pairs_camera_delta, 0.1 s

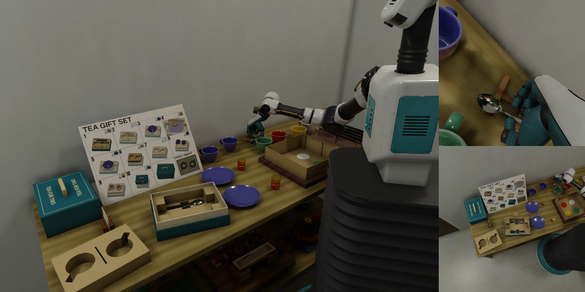R 193 -38 1581, 14 96 26, -71 -8 70, 6, tips 18 32 106, 18 63 108, 6 43 74, -10 40 66, -22 39 59. Base. Camera 673, -3 -90 -43

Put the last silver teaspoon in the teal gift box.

position x=-3 y=-16 z=-10 rotation rx=-0.5 ry=-1.0 rz=-2.0 grip=+1 index index_x=+0 index_y=+0 index_z=+0 middle middle_x=+0 middle_y=+0 middle_z=+0 ring ring_x=+0 ring_y=+0 ring_z=+0 little little_x=+0 little_y=+0 little_z=+0 | base forward=+0 left=+0 turn_left=+0.0
